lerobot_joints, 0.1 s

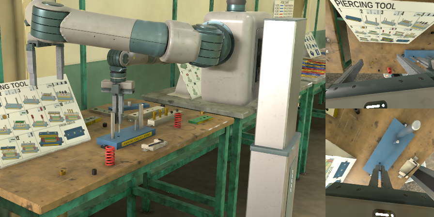R joints 75 20 -86 107 -104 93 -21, 531 -25 96, 0 -1 -100, -96 -28 0, 8. L joints 100 41 -89 92 98 -97 51, 648 259 299, 0 0 -100, 0 -100 0, 128. Torso joints 740. Base. Camera -373 1412 579, 43 -87 -24, -90 -44 3
{"right_j1.pos": 75.1, "right_j2.pos": 20.3, "right_j3.pos": -86.5, "right_j4.pos": 106.8, "right_j5.pos": -104.0, "right_j6.pos": 92.7, "right_j7.pos": -20.5, "right_grip.pos": 7, "left_j1.pos": 100.1, "left_j2.pos": 41.3, "left_j3.pos": -89.5, "left_j4.pos": 92.0, "left_j5.pos": 97.8, "left_j6.pos": -96.8, "left_j7.pos": 51.3, "left_grip.pos": 100, "t1.pos": 740.5, "forward.pos": 0.0, "left.pos": 0.0, "turn_left.pos": 0.0}

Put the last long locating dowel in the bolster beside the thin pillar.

{"right_j1.pos": 74.5, "right_j2.pos": 20.6, "right_j3.pos": -86.5, "right_j4.pos": 106.8, "right_j5.pos": -104.5, "right_j6.pos": 92.1, "right_j7.pos": -20.4, "right_grip.pos": 0, "left_j1.pos": 100.1, "left_j2.pos": 41.2, "left_j3.pos": -89.5, "left_j4.pos": 92.0, "left_j5.pos": 97.8, "left_j6.pos": -96.8, "left_j7.pos": 51.3, "left_grip.pos": 100, "t1.pos": 740.5, "forward.pos": -0.2, "left.pos": 0.2, "turn_left.pos": 0.0}
